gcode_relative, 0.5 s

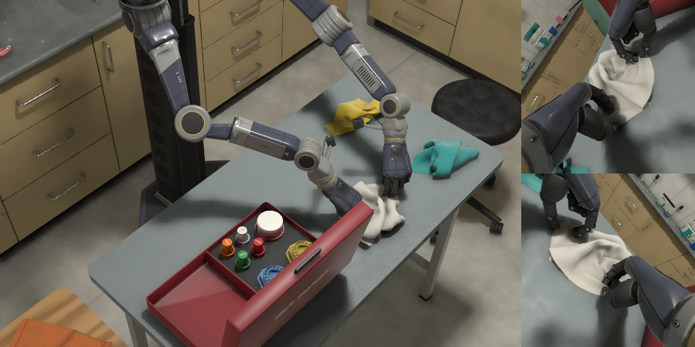R 655 -70 813, 0 1 -100, 95 31 0, 0, tips 16 43 121, 23 58 123, 6 57 123, -10 41 59, -21 41 53. L 682 88 815, 0 0 -100, -71 71 0, 26, tips 15 -25 124, 24 -66 125, 6 -67 125, -10 -40 66, -21 -39 59. Base. Camera 1310 -1146 2353, -45 50 -74, 74 67 0

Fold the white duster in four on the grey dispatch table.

T1 M100 (thumb) 0.6 1.5 0.7
T1 M100 (index) -0.1 -2.5 -0.1
T1 M100 (middle) -0.3 -1.2 0.0
T1 M100 (ring) -0.4 1.4 -1.7
T1 M100 (little) -0.1 0.5 -1.0
T2 G91 G1 X0.0 Y0.0 Z0.0 A0.0 B0.0 C0.0 S12.6
T2 M100 (thumb) 0.0 -4.4 0.1
T2 M100 (index) 0.1 7.3 0.0
T2 M100 (middle) -0.1 6.4 -0.1
